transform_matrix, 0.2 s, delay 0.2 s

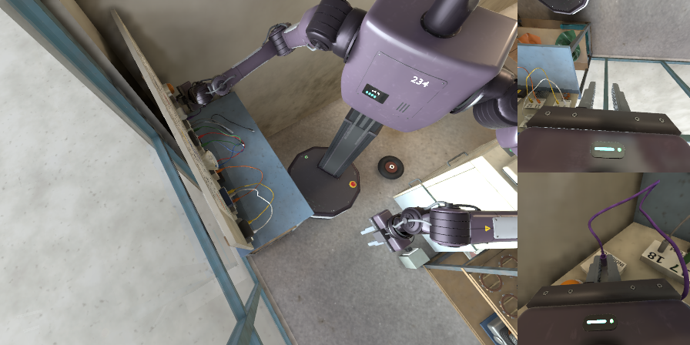R 306 -730 213, 9 -76 -64, 29 64 -72, 11. L 405 199 284, 26 -14 -96, 48 88 0, 30. Base. Camera 632 -44 1125, -24 -21 -95, -56 83 -4
right matrix: -0.954 0.286 0.088 0.306 0.120 0.636 -0.762 -0.730 -0.274 -0.717 -0.641 0.213; gripper: 0.011
left matrix: -0.839 0.479 0.258 0.405 0.458 0.878 -0.142 0.199 -0.295 -0.001 -0.956 0.284; gripper: 0.030
base: 0.000 0.000 0.000

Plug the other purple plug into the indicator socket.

right matrix: -0.939 0.305 0.160 0.313 0.071 0.626 -0.777 -0.733 -0.337 -0.718 -0.609 0.213; gripper: 0.000
left matrix: -0.839 0.479 0.257 0.406 0.458 0.878 -0.141 0.198 -0.292 0.000 -0.956 0.284
